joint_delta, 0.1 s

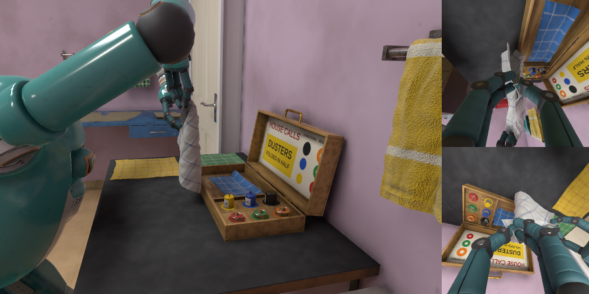R joints 141 47 -67 99 111 -95 -27, 427 25 319, 20 13 -97, -43 90 3, 0, tips 0 -6 147, 12 4 147, -12 5 148. L joints 150 100 -109 125 -53 55 48, 436 174 228, 19 -56 -81, 98 10 16, 0, tips 0 7 147, 12 -7 148, -12 -7 148. Torso joints 389. Base. Camera 313 -822 413, 25 94 -25, 97 -25 2

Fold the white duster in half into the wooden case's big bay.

R501494494498493495431500t500509496i500493497m500492496 L518486509494477539527500t500490495i500507497m500508496 T501
